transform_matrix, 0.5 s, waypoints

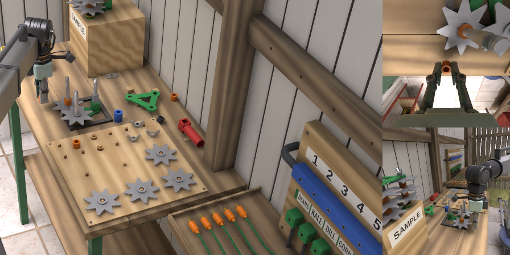R 701 -424 19, 0 0 -100, -100 -4 0, 20. Base. Camera -866 -1 1184, 67 -41 -62, -46 -88 10
matrix: 0.040 -0.999 0.001 0.701 -0.999 -0.040 -0.003 -0.424 0.003 -0.001 -1.000 0.019; gripper: 0.020
base: 0.000 0.000 0.000

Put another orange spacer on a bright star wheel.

matrix: 0.008 -1.000 0.002 0.593 -1.000 -0.008 0.000 -0.497 0.000 -0.002 -1.000 0.127; gripper: 0.009
